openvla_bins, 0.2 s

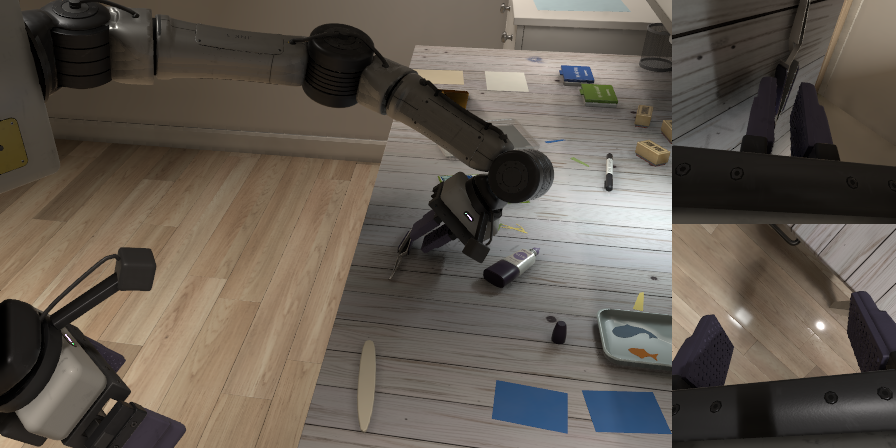R -168 146 558, 47 48 74, 65 38 -66, 94. L 134 17 1037, -70 48 53, -67 -71 -24, 16. Base. Camera 603, -1 -84 -54

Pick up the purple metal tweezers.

128 128 128 128 128 128 255 133 115 117 123 128 125 42 128 128 128
